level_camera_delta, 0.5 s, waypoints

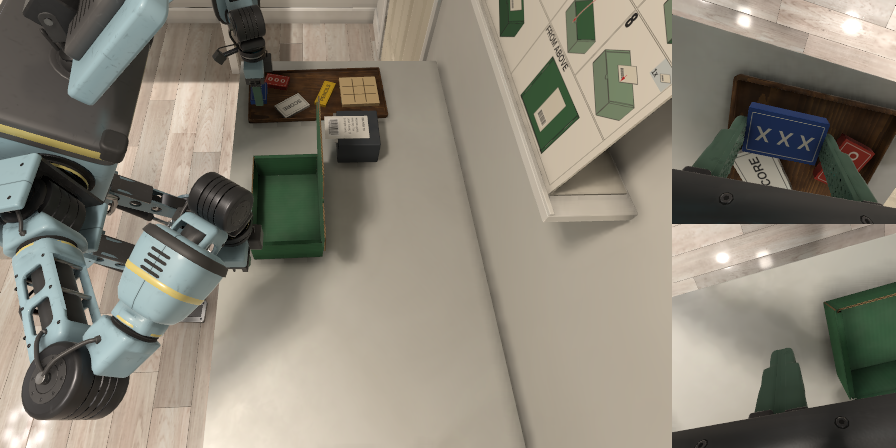R -152 730 323, 0 100 0, -2 0 100, 0. L -187 837 883, 0 100 0, -9 0 100, 69. Base. Camera 898, 3 87 48, 100 -3 0

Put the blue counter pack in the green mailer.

R500500500500500500501 L520447312500500500490
